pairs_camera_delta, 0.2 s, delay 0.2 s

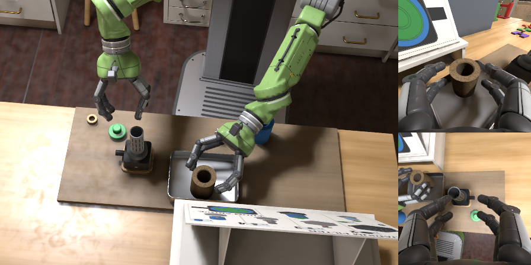R -171 -49 1234, 3 86 51, -100 2 3, 49, tips 18 -33 146, 18 32 147, -18 33 146, -18 -33 146. L 17 104 1281, -63 77 -6, -75 -59 29, 72, tips 19 44 146, 18 -44 147, -18 -43 147, -18 43 146. Camera 2021, 7 -52 -85

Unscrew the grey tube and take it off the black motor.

R: position x=+13 y=+12 z=-10 rotation rx=+11.3 ry=+7.2 rz=+10.5 grip=+5 thumb thumb_x=+0 thumb_y=-3 thumb_z=+0 index index_x=+0 index_y=+3 index_z=+0 middle middle_x=+0 middle_y=+2 middle_z=+0 ring ring_x=+0 ring_y=-3 ring_z=+0 | L: position x=+14 y=-39 z=-47 rotation rx=+0.0 ry=+0.0 rz=+0.1 grip=+6 thumb thumb_x=+0 thumb_y=+3 thumb_z=+0 index index_x=+0 index_y=-3 index_z=+0 middle middle_x=+0 middle_y=-4 middle_z=+0 ring ring_x=+0 ring_y=+4 ring_z=+1
